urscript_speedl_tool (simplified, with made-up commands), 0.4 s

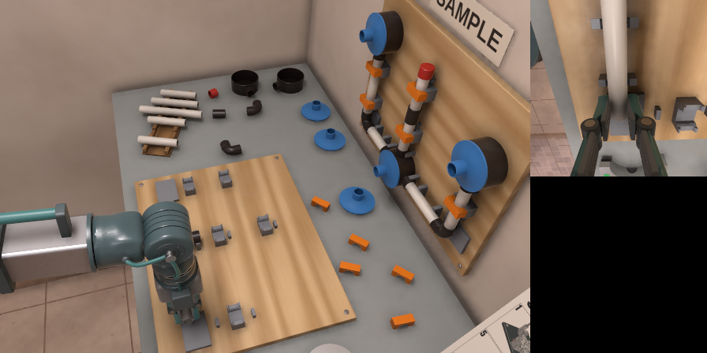R -132 769 403, 1 100 -1, 96 0 29, 18. Base. Camera 1662, 1 72 69, 100 -1 0

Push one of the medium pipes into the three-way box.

speedl(in_tool([0.016, 0.001, 0.000, 0.00, 0.00, 0.00]), a=5)
rq_move(233)
set_base([0.000, 0.000, 0.000])
